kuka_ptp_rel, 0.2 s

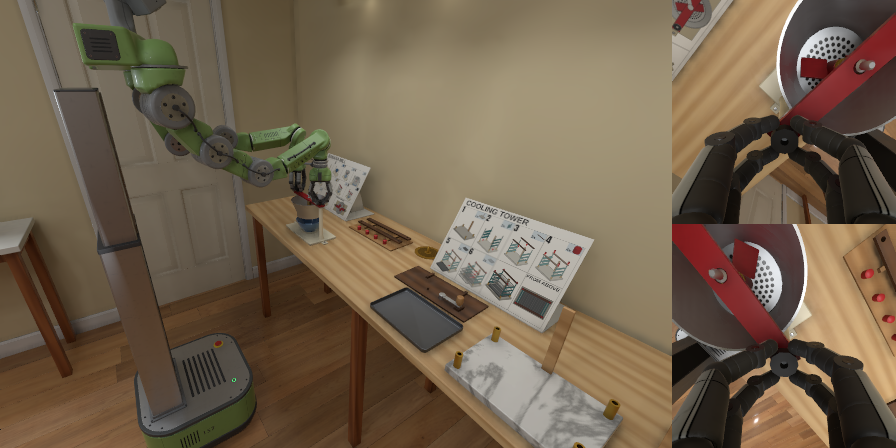R joints -10 38 8 65 125 142 169, 622 -98 195, 0 1 -100, 83 -56 -1, 10, tips 19 -13 147, 18 12 146, -18 13 146, -18 -13 147. L joints -9 23 56 17 140 118 -167, 623 113 194, 0 0 -100, -72 -69 0, 10, tips 19 14 147, 18 -13 147, -18 -12 146, -18 13 146. Torso joints 816. Base. Camera -45 -1222 668, 51 76 -41, 83 -55 1

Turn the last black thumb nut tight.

R: PTP_REL {A1 0.00, A2 -0.46, A3 1.26, A4 -1.03, A5 0.11, A6 -0.24, A7 -11.33}
R: GRIP(19.8)
R: SET_index({index_x 0.0, index_y 2.6, index_z -0.2})
R: SET_middle({middle_x 0.0, middle_y 1.2, middle_z -0.1})
R: SET_ring({ring_x 0.0, ring_y -1.6, ring_z 0.1})
L: PTP_REL {A1 0.00, A2 0.00, A3 -1.30, A4 2.03, A5 -0.64, A6 1.26, A7 10.93}
L: GRIP(17.9)
